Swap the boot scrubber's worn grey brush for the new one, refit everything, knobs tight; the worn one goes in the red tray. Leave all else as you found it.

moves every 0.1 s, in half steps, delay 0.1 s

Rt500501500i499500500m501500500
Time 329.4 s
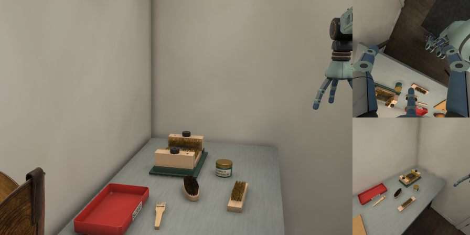C514 R636570584500600500483500402142t500418647i571541647m429541647e635494499

R488500501500518500500t500512500i490494500m510494500
R467502500500548500500
R447502500500576500500t500510499i491495499m509495499
R434502501500594500500t500507499i491495499m509495499
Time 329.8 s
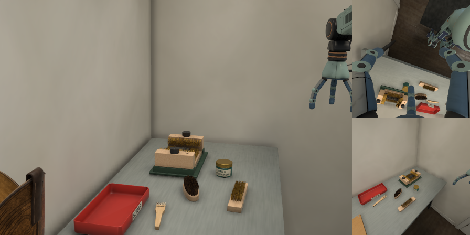C514 R631571584500600500460500409126t500429647i561535647m439535647e635494499

R429504503500604500500t500506500i490495500m510495500
R426506501500608500500t500506500i490494500m510494500
R426506501500608502500t500506500i489494500m511494500
R428504501500606502500t500507500i490494500m510494500
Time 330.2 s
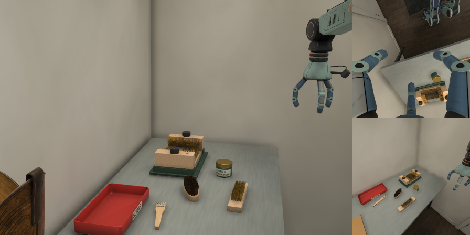C514 R616571584501600500407501463104t500437647i550529647m450529647e632495500

R429504503500606502500t500508500i490494500m510494500
R426506501500608502500t500508500i496497500m504497500
R428506501500606502500t500509500i496497500m504497500
R428506501500608500500t500509500i497498500m503498500
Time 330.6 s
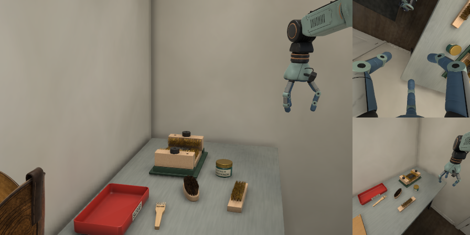C514 R600572584500600500408500540083t500446646i541524647m459524647e628497502

R428504501500606500500t500504500i499499500m501499500
R426506501500606502500t500507499i487493498m513493498
R428506501500606502500t500503500i499500500m501500500
R428506501500608502500t500511498i488493497m512493497
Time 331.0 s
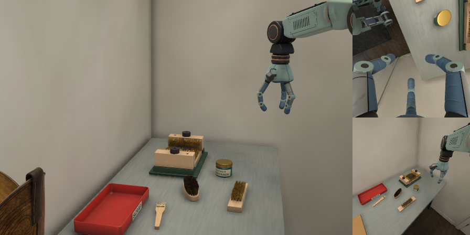C514 R584573584501600500465500594067t500455646i534520646m466520646e623499506

R429506503500606502500t500500501i505503501m495503501
R429508503500606502500
R428510501500606502500t500496501
R430510500500606502500
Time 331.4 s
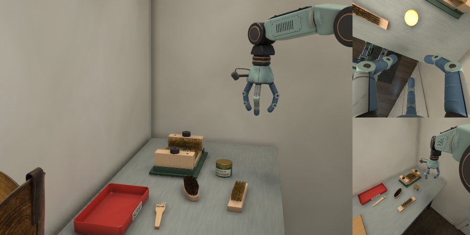C514 R569575584500600500542500591068t500457647i536521647m464521647e617504511

R430510500500608502500
R431510502500606500500
R428512501500606500500
R428516501500606502500
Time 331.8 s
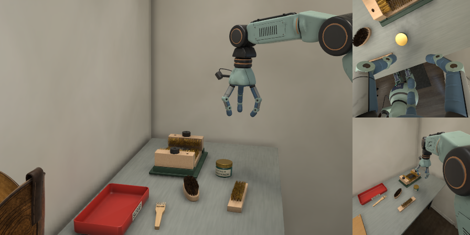C514 R553577583501600499595500532071t500456647i538522647m462522647e610510516

R440520500502596501500
R455524500500580500500
R473518500500552500500
R488508501
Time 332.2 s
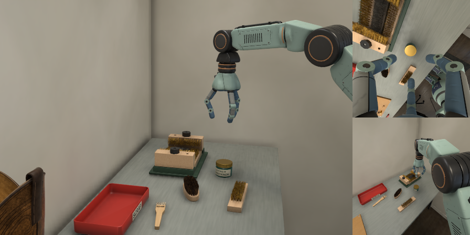C514 R542582583500600500595499468071t500456647i538522647m462522647e602518521

R498500500500504502500
hold
hold
hold
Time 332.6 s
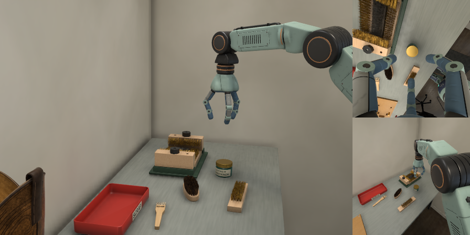C514 R541582583500600500593500463071t500456647i538522647m462522647e601519521

hold
R500502500e500490500
Re500482500
Re500478500
Re498478500
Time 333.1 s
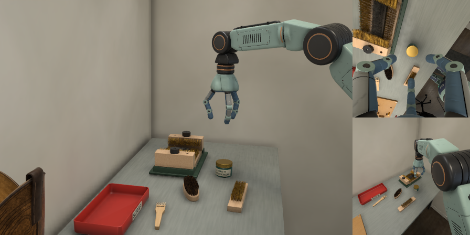C514 R541582583500600500593500464071t500456647i538522647m462522647e601517521

Re498474500
Re498470500
Re498468500
R500502500e496464501
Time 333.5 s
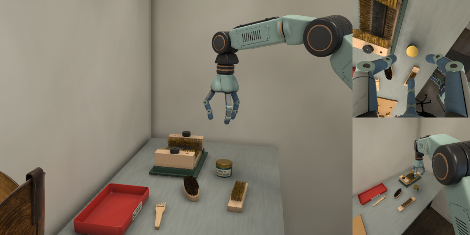C514 R541582583500600500593500464071t500456647i538522647m462522647e601511521

Re497464503
Re495462503
R502502500e495462503
Re495460503
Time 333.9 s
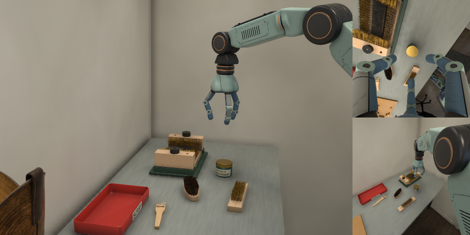C514 R541582583500600500593500464071t500456647i538522647m462522647e600504522

Re493460506
Re491460506
Re492460508
Re490460509
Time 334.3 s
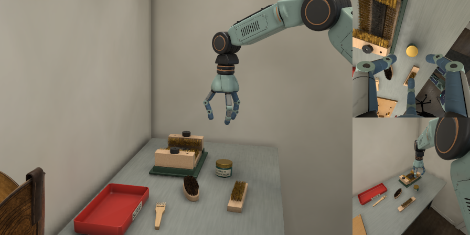C514 R541582583500600500593500464071t500456647i538522647m462522647e598495523

Re490458509
R500500498e490460509
Re490466509
R502500500e492472508
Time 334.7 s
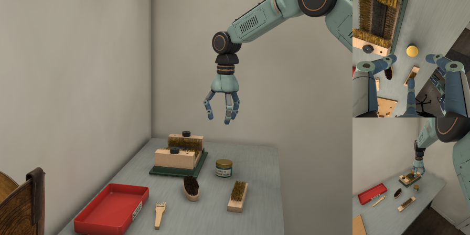C514 R541582583500600500593500464071t500456647i538522647m462522647e596486525

Re494478508
R500498500e495482505
Re495488503
hold
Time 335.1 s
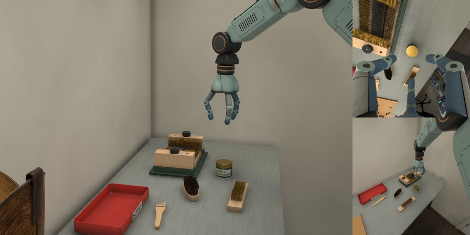C514 R541582583500600500593500464071t500456647i538522647m462522647e595481527

R500498500
hold
hold
hold
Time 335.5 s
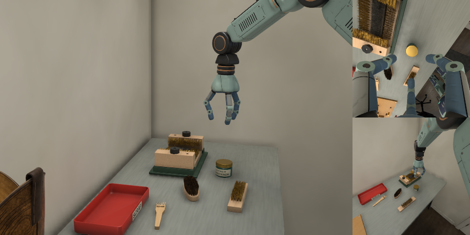C514 R541582583500600500593500464071t500456647i538522647m462522647e594481527

hold
B500499500
B501496500
B503490500
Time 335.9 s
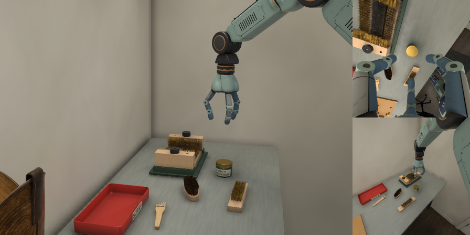C514 R541582583500600500593500464071t500456647i538522647m462522647e595481527

B505483500
B506478500
B507474500
B508470500
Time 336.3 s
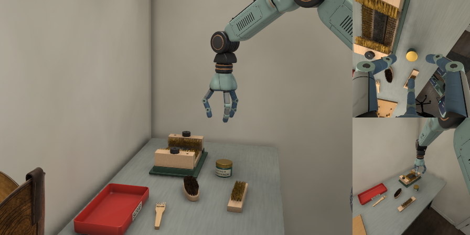C514 R540582591500600500593500464071t500456647i538522647m462522647e594481534

B509467500
B509465500
B510464500
B510465500
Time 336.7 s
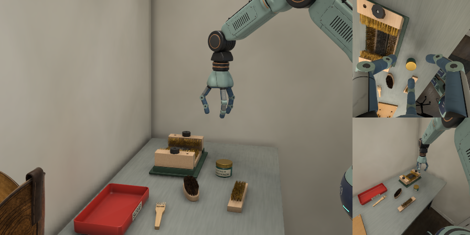C514 R539582608500600500593500464071t500456647i538522647m462522647e592481553

B509467500
B508470500
B507473500
B506477500
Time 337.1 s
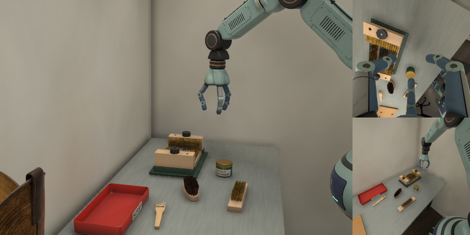C514 R538582621500600500593500464071t500456647i538522647m462522647e591481564

B505482500
B503488500
B502494500
hold
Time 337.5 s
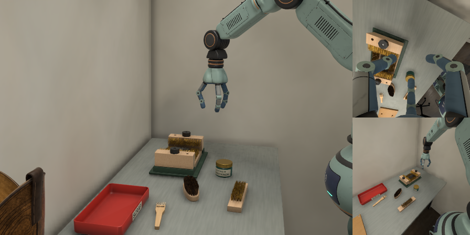C514 R537582628500600500593500464071t500456647i538522647m462522647e591481572

hold
hold
hold
R496502501t500501500i499499500m501499500
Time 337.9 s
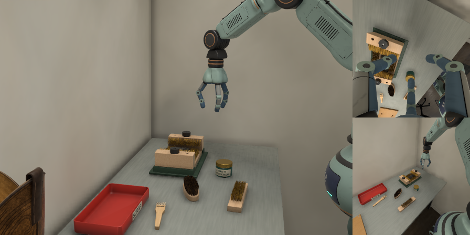C514 R537582628500600500593500464071t500456647i538522647m462522647e591481572

R482510502500502500500t500508500i494496500m506496500
R462520503500504500500t500508499i489494498m511494498
R436534507500504500500t500504500i496498500m504498500
R418544509500506500500t500505500i496498500m504498500
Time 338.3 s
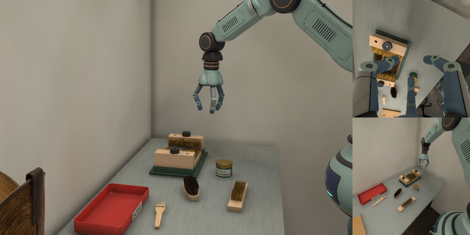C514 R531585629500600500592500462056t500463646i531518646m469518646e588484573

R414554510500508500500t500509498i490494497m510494497
R420556509500508502500t500521493i475486489m525486489
R442550506500506502500t500505499i494496498m506497498
R468538504t500494503i508505504m492505504
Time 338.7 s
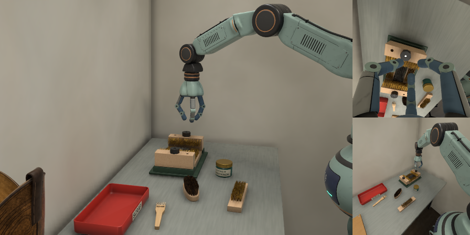C514 R513596630500600499590499457024t500477643i516509641m484509641e576502578

R486522503500502502500i514508506m486508506
hold
hold
Rt500499500
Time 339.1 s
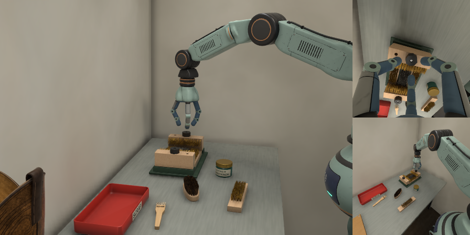C514 R511600631500600499590500456048t500468647i528516646m472516646e574509579

R500502500t500501499i499500500m500499500
R500516500t500506499i495497499m505497499
R500532500t500501500i500500501m500500501
R500538500t500507499i492495498m508496498
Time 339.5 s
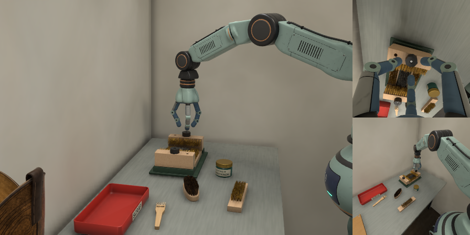C514 R511603631499600499590500456044t500470646i526515646m474515646e573509579

R500536500t500498501i501501501m499501501
R500522500t500498500
Ri504502501
hold
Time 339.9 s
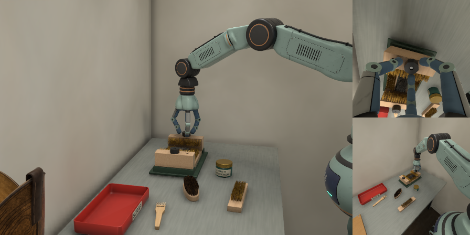C514 R510609631499600499590500456044t500470646i525515647m474515647e572513580

hold
Rt500504500i495497500m505497500
R500500500500498500500i495497500
Rt500504501m505497500
R502500501500498500500t500504501i495497500m505497500
